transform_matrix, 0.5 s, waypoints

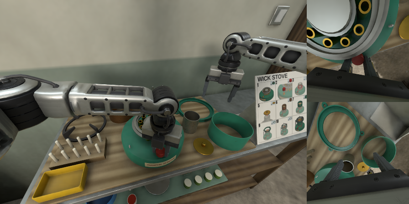R 502 -356 183, 0 0 -100, -59 -81 0, 90. L 351 -78 83, 0 0 -100, -49 -87 0, 33. Base. Camera 127 -15 452, 81 -13 -58, -17 -99 0
right matrix: 0.809 -0.588 0.003 0.502 -0.588 -0.809 -0.001 -0.356 0.003 -0.001 -1.000 0.183; gripper: 0.090
left matrix: 0.869 -0.495 0.004 0.351 -0.495 -0.869 0.001 -0.078 0.003 -0.003 -1.000 0.083; gripper: 0.033
base: 0.000 0.000 0.000

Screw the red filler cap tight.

right matrix: 0.809 -0.588 0.003 0.503 -0.588 -0.809 -0.001 -0.356 0.003 -0.001 -1.000 0.183
left matrix: 0.887 0.462 0.002 0.351 0.462 -0.887 0.005 -0.076 0.004 -0.003 -1.000 0.084; gripper: 0.047
base: 0.000 0.000 0.001
